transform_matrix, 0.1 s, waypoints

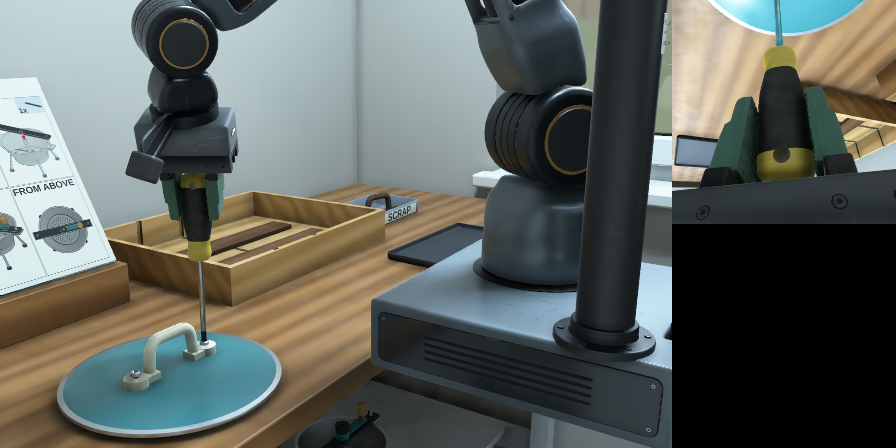R 356 276 199, 17 -24 -96, 83 56 1, 32. Base. Camera -207 797 368, 56 -79 -25, -81 -58 -1
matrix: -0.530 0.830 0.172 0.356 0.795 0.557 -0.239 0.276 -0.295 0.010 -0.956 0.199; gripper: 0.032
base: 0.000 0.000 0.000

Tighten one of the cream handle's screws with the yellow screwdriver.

matrix: 0.271 0.960 -0.066 0.357 0.922 -0.279 -0.269 0.274 -0.277 0.012 -0.961 0.195; gripper: 0.022
